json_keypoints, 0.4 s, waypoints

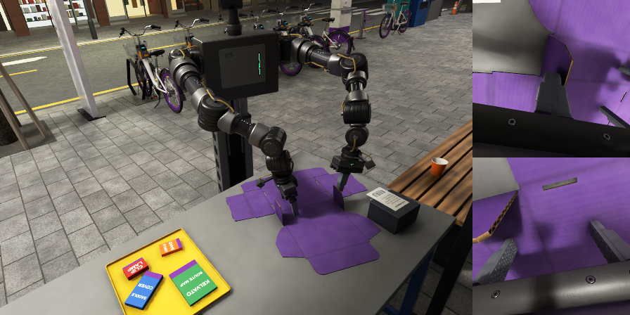R 595 -17 17, 2 22 -97, -100 9 0, 100. L 651 164 71, 7 -27 -96, -9 -96 27, 0. Base. Camera 1381 -475 747, -82 27 -50, 35 94 -7
{"right": {"points": [592.6, -43.8, 133.5, 654.8, -22.2, 16.6, 535.3, -11.6, 16.6]}, "left": {"points": [642.5, 196.5, 186.4, 649.7, 154.0, 74.0, 651.4, 173.2, 68.6]}, "base": [0.0, 0.0, 0.000]}

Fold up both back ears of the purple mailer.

{"right": {"points": [592.8, -44.2, 123.5, 655.0, -22.4, 6.7, 535.3, -11.7, 6.7]}, "left": {"points": [640.6, 157.1, 155.7, 647.9, 111.3, 44.5, 649.6, 130.8, 38.5]}}
